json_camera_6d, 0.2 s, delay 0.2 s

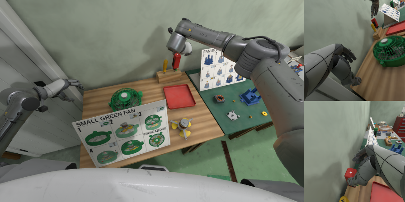R 184 -329 794, -16 -5 99, 97 -22 15, 61, tips 12 12 134, 25 90 135, 6 89 135, -11 91 131. L -420 -41 666, 17 28 95, -46 87 -17, 64, tips 12 -11 134, 25 -91 135, 6 -91 135, -11 -91 131. Base. Head 5 56. Camera 730, 0 -56 -83
{"right": {"position": [0.184, -0.329, 0.794], "rotation": [-0.205, -0.975, -0.085, 0.965, -0.216, 0.148], "gripper": 0.061, "thumb": [0.012, 0.012, 0.134], "index": [0.025, 0.090, 0.135], "middle": [0.006, 0.089, 0.135], "ring": [-0.011, 0.091, 0.131]}, "left": {"position": [-0.420, -0.041, 0.666], "rotation": [0.872, 0.405, -0.275, -0.459, 0.871, -0.174], "gripper": 0.064, "thumb": [0.012, -0.011, 0.134], "index": [0.025, -0.091, 0.135], "middle": [0.006, -0.091, 0.135], "ring": [-0.011, -0.091, 0.131]}, "base": [0.000, 0.000, 0.000], "head": [0.082, 0.970]}

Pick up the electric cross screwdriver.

{"right": {"position": [0.184, -0.327, 0.801], "rotation": [-0.213, -0.974, -0.083, 0.963, -0.224, 0.151], "gripper": 0.057, "thumb": [0.013, 0.015, 0.134], "index": [0.025, 0.087, 0.135], "middle": [0.006, 0.085, 0.135], "ring": [-0.011, 0.088, 0.131]}, "left": {"position": [-0.419, -0.041, 0.665], "rotation": [0.872, 0.405, -0.275, -0.460, 0.871, -0.174], "gripper": 0.064, "thumb": [0.012, -0.010, 0.134], "index": [0.025, -0.091, 0.135], "middle": [0.006, -0.091, 0.135], "ring": [-0.011, -0.091, 0.131]}, "base": [0.000, 0.000, 0.000], "head": [0.083, 0.969]}
